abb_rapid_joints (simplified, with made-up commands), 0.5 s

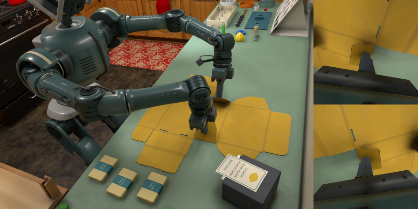R joints 92 19 -94 54 -76 81 -147, 607 -107 40, 0 23 -97, -1 97 23, 0. L joints 92 19 -93 56 -76 80 -144, 603 101 39, 1 -24 -97, -1 97 -24, 0. Torso joints 325. Base. Camera 817 -742 675, -41 68 -61, 90 43 -12
T_ROB_R: MoveAbsJ [92.1,19.0,-94.1,54.3,-75.7,80.6,-146.6], v10, fine, tool0;
T_ROB_R: g_MoveTo 0.0;
T_ROB_L: MoveAbsJ [91.8,19.4,-93.5,56.0,-76.0,80.1,-143.7], v10, fine, tool0;
T_ROB_L: g_MoveTo 0.0;
Set_torso [324.6];
Set_base [0.0,0.0,0.0];

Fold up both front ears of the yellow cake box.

T_ROB_R: MoveAbsJ [97.1,27.5,-98.2,67.7,-80.3,86.5,-141.3], v150, fine, tool0;
T_ROB_L: MoveAbsJ [96.9,27.9,-97.4,69.4,-80.7,86.1,-138.3], v150, fine, tool0;
T_ROB_L: g_MoveTo 0.2;
Set_base [-0.2,0.3,0.0];
